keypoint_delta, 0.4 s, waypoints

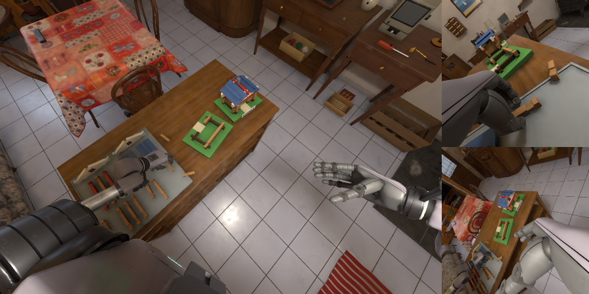R 270 410 65, -94 33 -3, 18 59 79, 96, tips 15 -12 123, 26 105 124, 5 106 125, -16 106 122, -40 102 103. L -281 803 216, 5 100 5, -72 7 -69, 24, tips 15 -27 124, 22 -66 126, 5 -66 126, -11 -40 66, -27 -38 59. Base. Head 30 69. Camera 837, 0 93 36, 100 0 0

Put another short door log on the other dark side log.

R500500500t500500500r500500500 L500509500508500507491501491t500495500i499506500m500506500r500500499l500500500 B500500500
